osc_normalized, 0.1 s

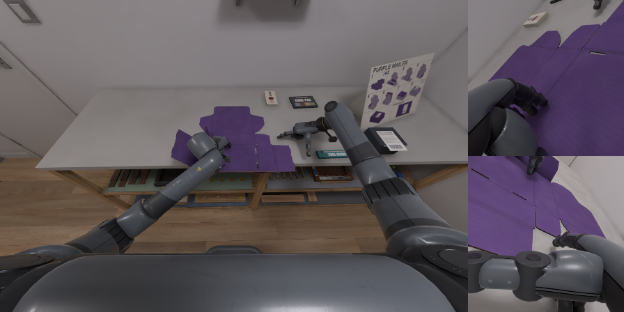R 631 -309 804, 3 7 -100, 38 92 8, 75, tips 111 -11 70, 32 132 107, 6 30 88, -11 26 90. L 536 51 825, 3 0 -100, -94 34 -3, 96, tips 17 13 122, 29 -106 123, 6 -107 125, -18 -107 121. Base. Head 0 55. Camera 122 0 1407, 57 0 -82, 0 -100 0

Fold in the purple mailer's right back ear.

[0.002, 0.012, -0.039, 0.000, 0.000, 0.000, -0.57, 0.014, 0.015, -0.026, 0.001, 0.020, -0.020, 0.000, 0.003, -0.009, 0.001, 0.003, -0.012, -0.009, 0.001, -0.022, 0.000, 0.000, 0.000, -1.00, 0.000, 0.000, 0.000, 0.000, 0.000, 0.000, 0.000, 0.000, 0.000, 0.000, 0.000, 0.000, 0.000, 0.000, 0.000, 0.000, 0.000]
